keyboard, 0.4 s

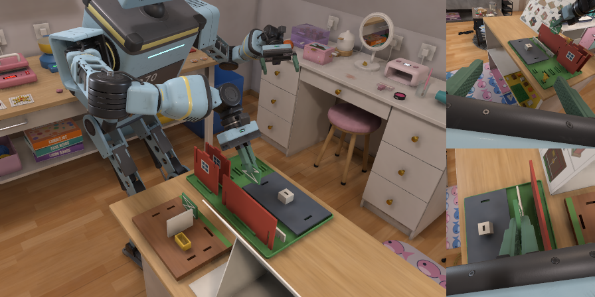R 102 617 796, 40 76 -51, -80 1 -60, 5. L 237 528 1291, 9 31 -95, -99 9 -7, 110. Base. Camera 1551, 2 57 82, 100 -4 0

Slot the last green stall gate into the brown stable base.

R> a63 r7 s65 x5
